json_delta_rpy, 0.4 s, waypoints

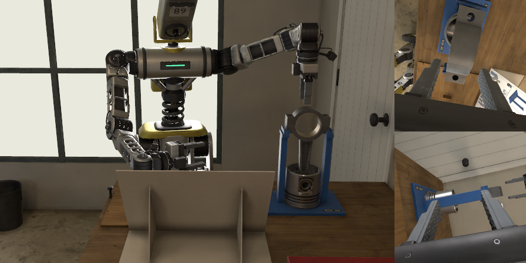R 475 41 191, -35 94 0, 0 0 100, 60. L 512 378 380, -1 2 -100, 99 -16 -2, 56. Base. Camera 1928 -198 737, -94 15 -30, 15 99 0

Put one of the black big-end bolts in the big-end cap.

{"right": {"position": {"x": -0.4, "y": -1.1, "z": 0.1}}, "left": {"position": {"x": 1.1, "y": -1.2, "z": -0.1}}, "base": {"forward": 0.0, "left": 0.0, "turn_left": -3.2}}
